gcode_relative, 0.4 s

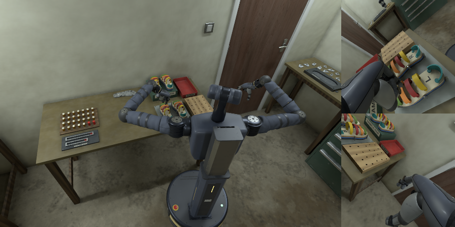R 460 -331 169, 0 0 -100, 82 57 0, 82, tips 15 -2 124, 24 95 125, 6 95 125, -10 41 66, -21 39 59. L 474 269 86, 0 0 -100, -29 96 0, 0, tips 21 -44 80, 17 -50 125, 6 -43 74, -10 -40 66, -22 -39 60. Base. Camera -713 338 1143, 71 -7 -70, -6 -100 4

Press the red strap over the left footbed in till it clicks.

T1 G91 G1 X0.0 Y0.0 Z0.0 A0.0 B0.0 C0.0 S81.7
T2 G91 G1 X-7.5 Y-0.7 Z-17.5
